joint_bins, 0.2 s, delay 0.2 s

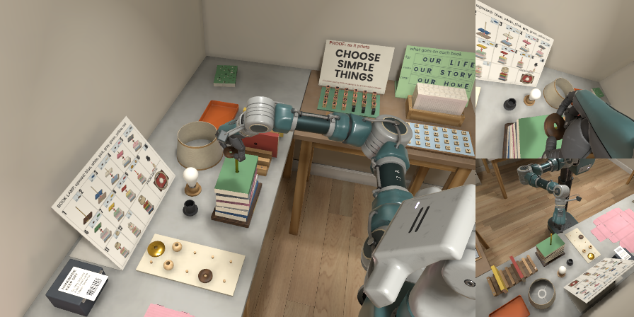R joints 32 90 -20 105 64 -78 51, 483 -491 308, 0 0 -100, 82 -57 0, 24, tips 16 20 106, 16 73 108, 6 45 64, -10 42 58, -22 41 52. Torso joints 718. Base. Camera 230 269 1054, 21 -69 -69, -96 -28 -1

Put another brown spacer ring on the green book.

127 136 120 108 137 142 114 22 128 128 128 128 128 128 128 128 128 128 128 128 128 128 128 128 128 128 128
